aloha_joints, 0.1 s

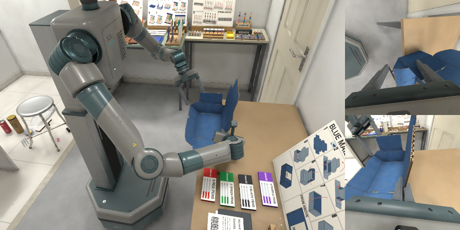R joints 41 26 -52 71 -74 66 -67, 617 -24 823, -11 86 -49, 98 0 -21, 2. L joints 11 46 -37 138 -147 78 -31, 456 183 858, 44 -33 -83, 89 8 44, 99. Torso joints 772. Base. Camera 540 -838 1590, -16 75 -64, 98 18 -4
[0.185, 0.806, -0.638, 2.416, -2.562, 1.359, -0.548, 0.78, 0.718, 0.454, -0.906, 1.240, -1.289, 1.152, -1.177, 0.02, 0.772, 0.000, 0.000, 0.000]

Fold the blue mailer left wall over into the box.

[0.190, 0.701, -0.664, 2.439, -2.715, 1.527, -0.415, 0.78, 0.679, 0.482, -0.893, 1.324, -1.328, 1.080, -1.231, 0.00, 0.772, 0.000, 0.000, 0.000]
